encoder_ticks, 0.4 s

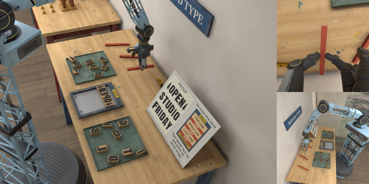R joints 32 72 2 81 -3 26 -72, 696 -370 941, 2 1 -100, 73 69 2, 14, tips 0 -20 176, 30 111 167, 0 17 178, -30 115 166. Torso joints 862. Base. Camera -603 -1003 2139, 64 31 -71, 49 -87 5
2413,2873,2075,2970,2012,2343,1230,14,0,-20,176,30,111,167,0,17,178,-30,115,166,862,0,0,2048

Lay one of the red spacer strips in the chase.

2466,2816,2109,3161,1874,2209,1039,0,0,-18,175,30,111,167,0,13,176,-30,117,164,862,0,0,2048
